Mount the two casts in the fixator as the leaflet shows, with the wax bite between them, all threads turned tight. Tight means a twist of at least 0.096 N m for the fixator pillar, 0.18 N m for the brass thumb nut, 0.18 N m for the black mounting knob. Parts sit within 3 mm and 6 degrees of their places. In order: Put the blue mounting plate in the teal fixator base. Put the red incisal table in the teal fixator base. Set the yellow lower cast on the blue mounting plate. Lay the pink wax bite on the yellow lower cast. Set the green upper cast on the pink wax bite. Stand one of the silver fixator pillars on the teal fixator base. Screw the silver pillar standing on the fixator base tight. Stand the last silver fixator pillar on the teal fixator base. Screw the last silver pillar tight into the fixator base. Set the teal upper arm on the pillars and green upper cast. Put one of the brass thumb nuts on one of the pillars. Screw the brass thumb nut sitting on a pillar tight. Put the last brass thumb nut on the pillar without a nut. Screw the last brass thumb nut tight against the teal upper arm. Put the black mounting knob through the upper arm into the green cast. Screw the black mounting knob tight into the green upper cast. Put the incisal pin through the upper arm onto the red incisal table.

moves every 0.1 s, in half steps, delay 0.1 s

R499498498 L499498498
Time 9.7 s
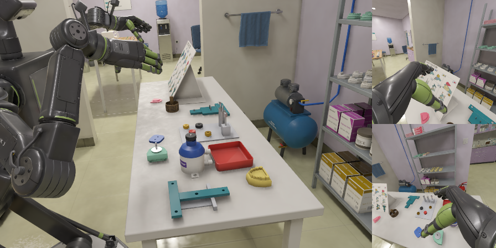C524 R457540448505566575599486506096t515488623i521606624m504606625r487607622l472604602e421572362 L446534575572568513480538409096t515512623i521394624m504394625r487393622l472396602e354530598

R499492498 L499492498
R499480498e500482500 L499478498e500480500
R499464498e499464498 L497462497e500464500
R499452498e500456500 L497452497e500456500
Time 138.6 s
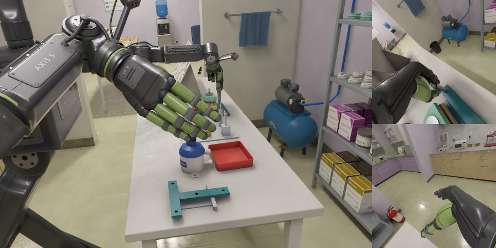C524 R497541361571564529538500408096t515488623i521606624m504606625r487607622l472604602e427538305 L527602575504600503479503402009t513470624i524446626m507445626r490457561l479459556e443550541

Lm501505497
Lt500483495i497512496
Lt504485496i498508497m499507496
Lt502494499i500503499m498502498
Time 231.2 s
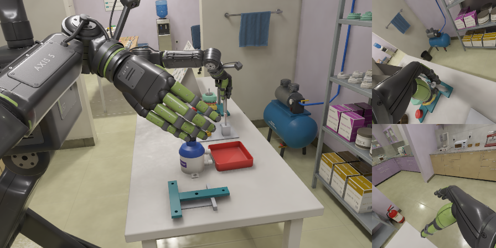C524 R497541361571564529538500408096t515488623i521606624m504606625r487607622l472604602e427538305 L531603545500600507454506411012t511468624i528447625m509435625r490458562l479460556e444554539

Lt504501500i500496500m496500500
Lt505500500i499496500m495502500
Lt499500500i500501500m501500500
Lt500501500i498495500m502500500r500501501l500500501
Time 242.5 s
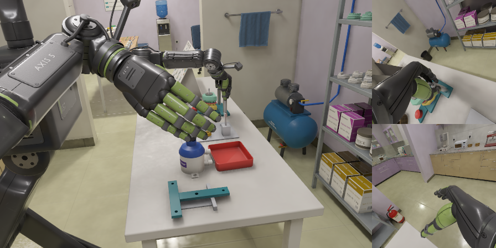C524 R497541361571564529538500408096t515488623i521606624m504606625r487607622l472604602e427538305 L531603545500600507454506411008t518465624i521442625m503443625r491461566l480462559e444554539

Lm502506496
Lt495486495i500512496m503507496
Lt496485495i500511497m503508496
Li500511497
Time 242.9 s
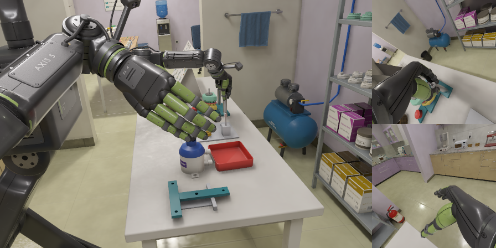C524 R497541361571564529538500408096t515488623i521606624m504606625r487607622l472604602e427538305 L531603545500600507454506411009t514466624i522445625m505440626r491461566l480462559e444554539

Lt498484495m501509496
Li498509497
Lt501502500i503498501m501498499
Lt501505500i506496501m499496499
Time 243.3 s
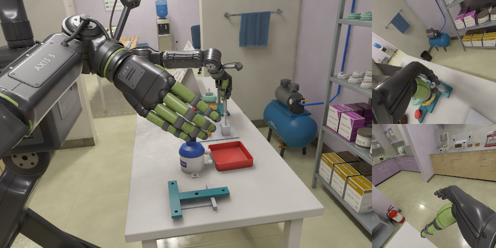C524 R497541361571564529538500408096t515488623i521606624m504606625r487607622l472604602e427538305 L531603545500600507454506411006t508466624i524450624m510438626r491461566l480462559e444554539

Lt502505500m498496500
Lt505504500i502495500m495499500
Lt508501500i498493500m493502500
Lt510499500i495492500m492504500
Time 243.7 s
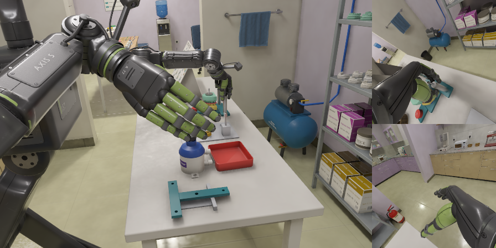C524 R496541361571564529538500408096t515488623i521606624m504606625r487607622l472604602e427538305 L531603545500600507454506411016t511471624i529446625m508434625r491461566l480462559e444555539

Lt507497500i495494500m494505500
Lt503493499i495501499m499506499
Lt498487497i496508498m503510497
Lt496484496i496512497m504511496
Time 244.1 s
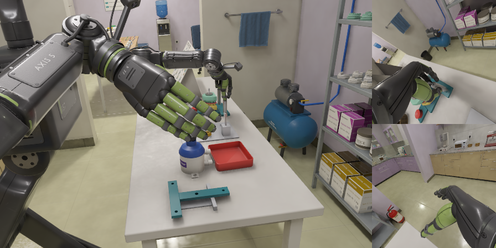C524 R497541361571564529538500408096t515488623i521606624m504606625r487607622l472604602e427538305 L531603545500600507454506411013t520468624i523439625m500440625r491461566l480462559e444555539

Lt493489497i498512497m503507498
Lt493489497m503506498
hold
Lt494487496i500511497m503506497
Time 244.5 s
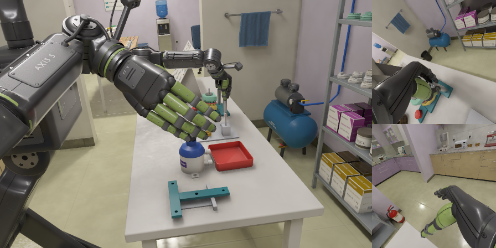C524 R497541361571564529538500408096t515488623i521606624m504606625r487607622l472604602e427538305 L531603545500600507454506411008t517465624i521443625m503442625r491461566l480462559e444554539

Lt495486495
Lt496485495i500511497m503507496
hold
Lt498484495i499510497m502508496
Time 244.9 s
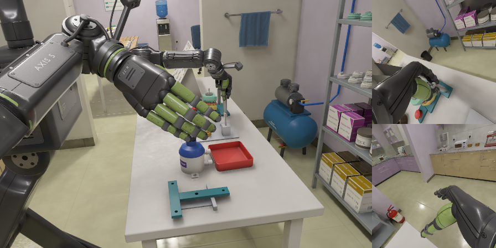C524 R497541361571564529538500408096t515488623i521606624m504606625r487607622l472604602e427538305 L531603545500600507454506411008t513466624i523445625m506440626r491461566l480462559e444554539

Lt499484495i499510497
Lt500501500i503500500m501499499
Lt501504500i505497500m499496499
Lt501505500i505496500m498496499
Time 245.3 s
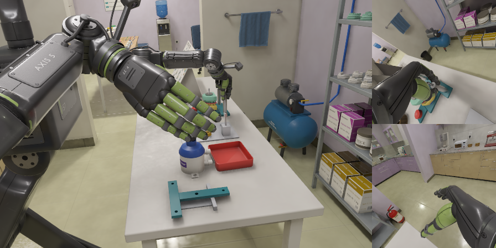C524 R497541361571564529538500408096t515488623i521606624m504606625r487607622l472604602e427538305 L531603545500600507454506411007t508466624i525450625m510438626r491461566l480462559e444554539

Lt503504500i503496501m497498500
Lt507502500i499494500m494501500
Lt510500500i496492500m492504500
Lt509498500i495493500m493505500
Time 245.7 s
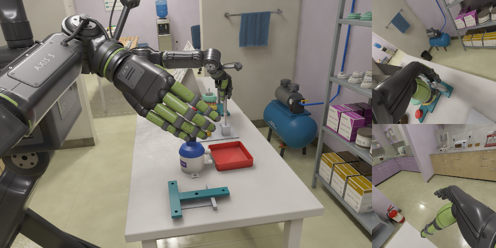C524 R497541361571564529538500408096t515488623i521606624m504606625r487607622l472604602e427538305 L531603545500600507454506411017t513471624i529444625m506434625r491461566l480462559e444555539

Lt504495500i496498500m497505500
Lt499489498i496505499m501508498
Lt496484496i496511497m504511496
Lt492488497i497513497m504508498
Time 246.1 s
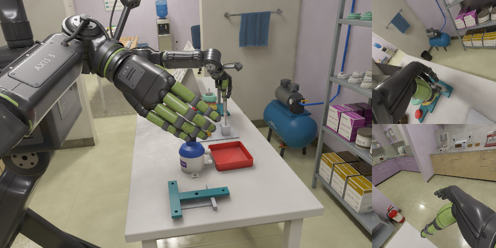C524 R497541361571564529538500408096t515488623i521606624m504606625r487607622l472604602e427538305 L531603545500600507454506411010t520466624i523440625m500441625r491461566l480462559e444555539

hold
Lt494488496m502506497
Li500511496m502506497
Lt496486495m503507496
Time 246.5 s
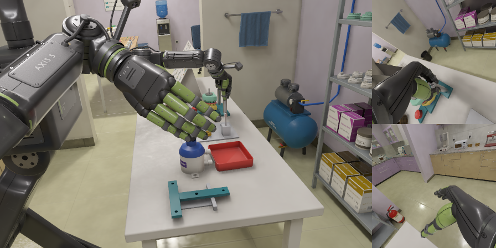C524 R497541361571564529538500408096t515488623i521606624m504606625r487607622l472604602e427538305 L531603545500600507454506411009t515466625i521443625m503441626r491461566l480462559e444554539

Lt496485495i500511496
Li500511497m502508496
Lt498484495m502508496
Li499509497
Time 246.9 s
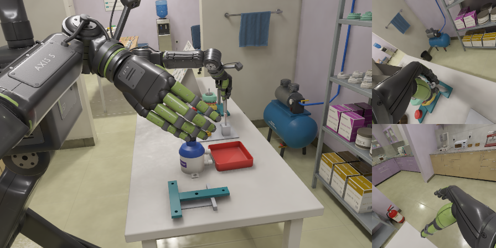C524 R497541361571564529538500408096t515488623i521606624m504606625r487607622l472604602e427538305 L531603545500600507454506411008t511466624i523447625m507439626r491461566l480462559e444554539

Lt501500500i502500500m502500499
Lt501503500i504498501m500498500
Lt501505500i505497501m499496500
Lt502504500i504497501m497497500
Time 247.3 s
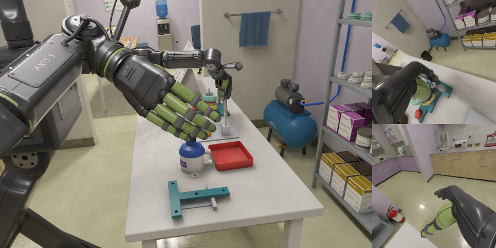C524 R497541361571564529538500408096t515488623i521606624m504606625r487607622l472604602e427538305 L531603545500600507454506411010t509467624i526449625m510437626r491461566l480462559e444554539

Lt505503500i501495500m495499500
Lt509500500i497493500m492503500
Lt510498500i495492500m492505500
Lt507497500i495495500m495505500
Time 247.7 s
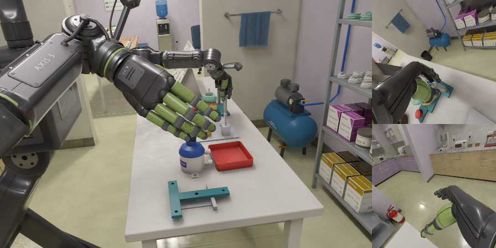C524 R497541362571564529538500408096t515488623i521606624m504606625r487607622l472604602e427538305 L531603545500600507454506411017t515471624i528443625m504435626r491461566l480462559e444555539

Lt501492499i496502499m500507499
Lt497486497i496509498m504510497
Lt495484496i497512497m504511496
Lt493489496i498512496m503506497
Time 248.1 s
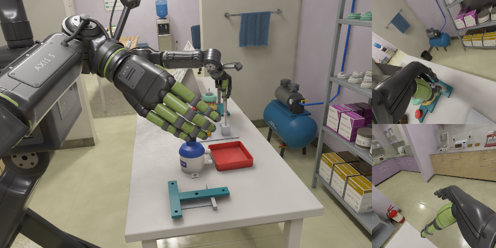C524 R497541361571564529538500408096t515488623i521606624m504606625r487607622l472604602e427538305 L531603545500600507454506411008t520465624i522441625m501443625r491461566l480462559e444555539

Lt493489496
Lm503506497
Lt494487496i500511497m503506497
Lt495486495m503507496
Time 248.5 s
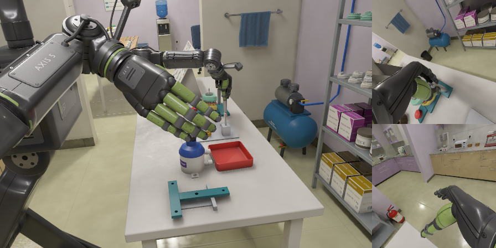C524 R497541361571564529538500408096t515488623i521606624m504606625r487607622l472604602e427538305 L531603545500600507454506411008t516465624i521443625m504442626r491461566l480462559e444555539

Li500511497m502507496
Lt497485495i499511497m502508496
Lt498484495i499510497
Li499509497
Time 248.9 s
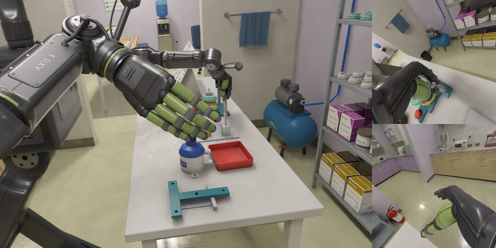C524 R497541361571564529538500408096t515488623i521606624m504606625r487607622l472604602e427538305 L531603545500600507454506411008t511466624i523447625m508439626r491461566l480462559e444555539

Lt501502500i503499500m500499499
Lt501505500i506497500m499496499
Lt502505500i505496501
Lt504504500i503495501m496498500
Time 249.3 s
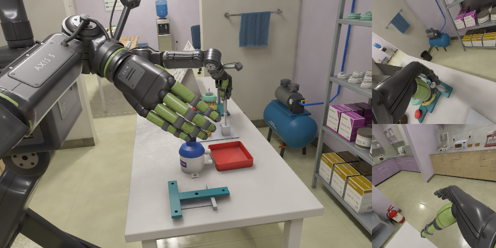C524 R497541361571564529538500408096t515488623i521606624m504606625r487607622l472604602e427538305 L531603545500600507454506411011t509468624i527448624m510436625r491461566l480462559e444555539

Lt507501500i498493500m494501500
Lt510499500i495492500m492504500
Lt508498500i495493500m493505500
Lt504494500i496500500m498506500
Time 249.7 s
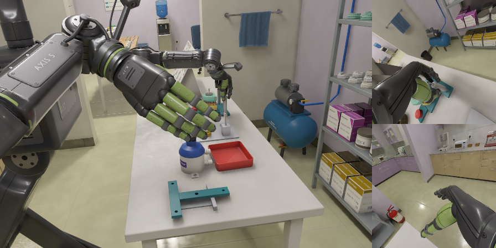C524 R497541362571564529538500408096t515488623i521606624m504606625r487607622l472604602e427538305 L531603545500600507454506411017t517471624i527441625m503436625r491461566l480462559e444555539

Lt498488498i496507498m502509498
Lt496484496i496512497m504511496
Lt492488497i497512497m504507498
hold
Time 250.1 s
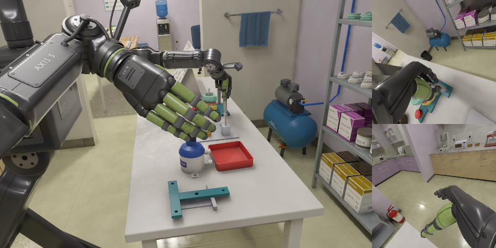C524 R497541361571564529538500408096t515488623i521606624m504606625r487607622l472604602e427538305 L531603545500600507454506411007t519464624i521441625m501443625r491461566l480462559e444555539

Lt493488496i500511496
Li500511496m502507496
Lt495486495i500511496m502507496
Li500511497m503508496
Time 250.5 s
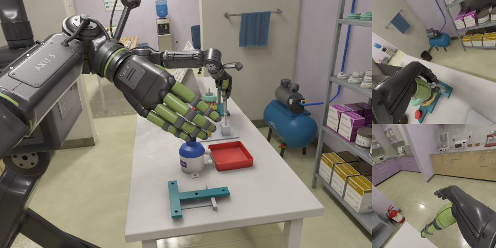C524 R497541361571564529538500408096t515488623i521606624m504606625r487607622l472604602e427538305 L531603545500600507454506411009t515466625i521444625m504441626r491461566l480462559e444554539

Lt497485495m502508496
Lt498484495i499510497m502509496
Li499509497m501509496
Lt501501500i503499500m501500499
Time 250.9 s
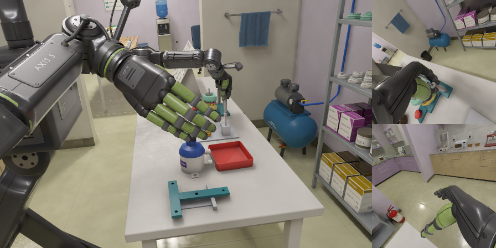C524 R497541361571564529538500408096t515488623i521606624m504606625r487607622l472604602e427538305 L531603545500600507454506411007t510466624i523448624m509439626r491461566l480462559e444554539

Lt502504500i505497501m499497499
Lt502505500i505496501m498496499
Lt502504500i504496501m497498500
Lt505502500i500495500m495500500
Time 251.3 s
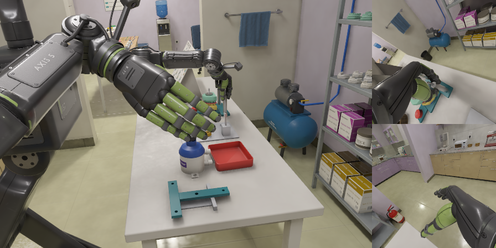C524 R496541361571564529538500408096t515488623i521606624m504606625r487607622l472604602e427538305 L531603545500600507454506411013t510469624i528447625m509435625r491461566l480462559e444555539

Lt509500500i496493500m492503500
Lt510498500i495492500m492505500
Lt506496500i495496500m496505500
Lt500491499i496504499m501507499
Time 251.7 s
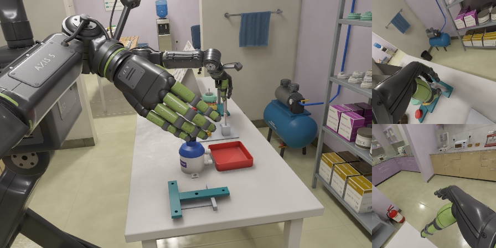C524 R497541361571564529538500408096t515488623i521606624m504606625r487607622l472604602e427538305 L531603545500600507454506411017t519470624i526440625m501437625r491461566l480462559e444555539

Lt496485497i496510498m504510497
Lt495484496i497512497m504511496
Lt493489496i498512496m503506497
Lm502506497
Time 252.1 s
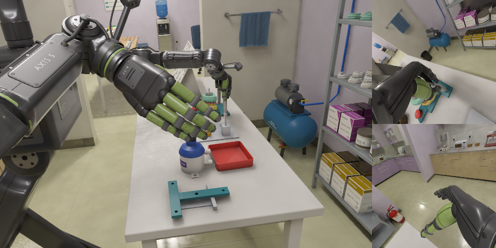C524 R497541361571564529538500408096t515488623i521606624m504606625r487607622l472604602e427538305 L531603545500600507454506411007t519464624i521442625m502443625r491461566l480462559e444555539

Lt493488495i500511496m502506497
Li500511497m503506497
Lt495486495
Lt496485495i500511497m503507496
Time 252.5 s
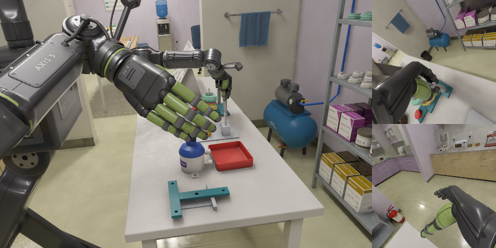C524 R497541361571564529538500408096t515488623i521606624m504606625r487607622l472604602e427538305 L531603545500600507454506411009t515466624i522444625m505441626r491461566l480462559e444554539

Lt497484495i500511497
Lm501509496
Li498509497m500509496
Lt501502500i503498500m500498499
